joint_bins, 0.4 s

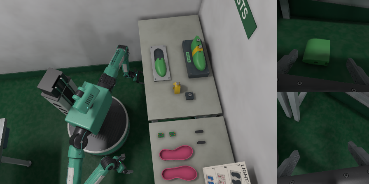R joints 52 71 -33 143 -103 88 2, 440 -274 581, 49 19 -85, 79 -50 34, 110. L joints -21 74 -66 83 -80 -66 -10, 233 640 118, 90 21 -39, 22 -98 -1, 110. Torso joints 133. Base. Camera 635 -333 2203, -18 35 -92, 93 35 -5

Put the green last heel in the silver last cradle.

128 128 128 128 128 128 128 255 134 121 131 115 129 134 132 255 128 128 128 128
